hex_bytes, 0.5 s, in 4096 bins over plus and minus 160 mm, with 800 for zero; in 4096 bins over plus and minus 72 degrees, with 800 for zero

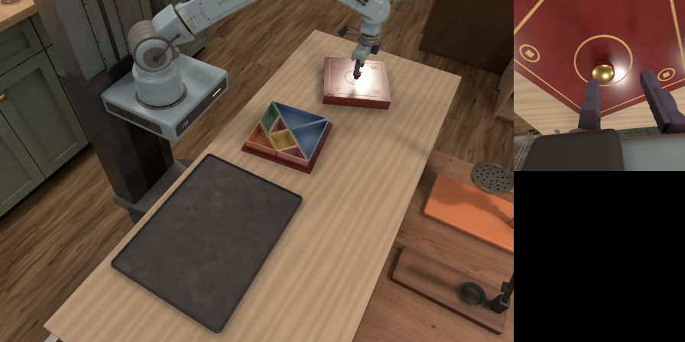R 364 789 1100, 0 100 0, -49 0 -87, 42. Base. Camera 881, 1 78 63, 100 -1 0

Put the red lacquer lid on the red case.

8008008008008008006AA7FC88B800
